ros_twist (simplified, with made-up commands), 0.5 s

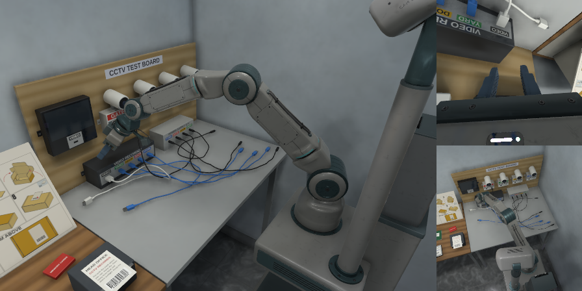R 749 299 160, 53 35 -77, -55 83 0, 36. Base. Camera -84 785 717, 49 -71 -51, -81 -59 3

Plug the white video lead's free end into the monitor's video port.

twist: {linear: {x: -0.021, y: 0.151, z: -0.145}, angular: {x: -0.15, y: 0.14, z: 0.62}}
gripper: {position: 0.036}
cmd_vel: {linear: {x: 0.000, y: 0.000}, angular: {z: 0.000}}
